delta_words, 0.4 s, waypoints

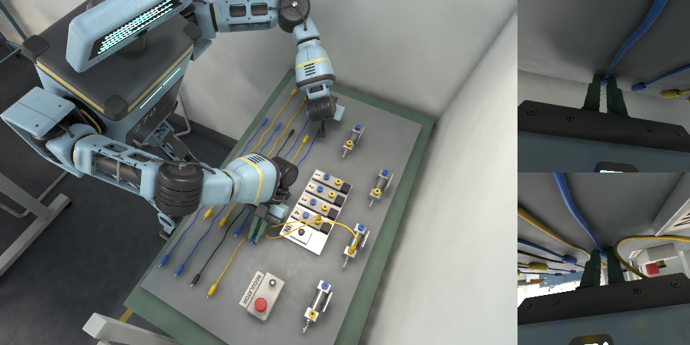R -24 911 333, -37 66 -65, 87 -1 -50, 11. L 261 911 828, 37 67 64, -86 0 50, 11. Base. Camera 939, -1 86 52, 100 1 0

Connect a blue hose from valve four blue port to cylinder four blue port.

R right 13 up 111 away 10 tipaway 9 cw 8 tipright 15 close 11 L left 5 up 108 near 63 tipnear 17 ccw 10 tipright 1 close 11 B500500500
